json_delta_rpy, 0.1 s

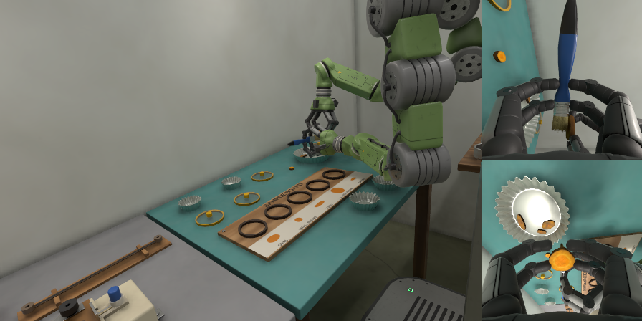R 478 -68 126, 2 20 -98, -100 10 0, 18, tips 18 -20 128, 18 14 127, -18 26 131, -18 -24 131. L 494 16 120, 100 -9 -1, 0 -4 100, 10, tips 18 15 130, 18 -11 130, -18 -18 130, -18 19 130. Base. Camera -169 890 413, 75 -59 -30, -65 -74 -15

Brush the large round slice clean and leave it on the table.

{"left": {"position": {"x": 0.5, "y": 5.7, "z": 1.7}, "grip": 0.00}}
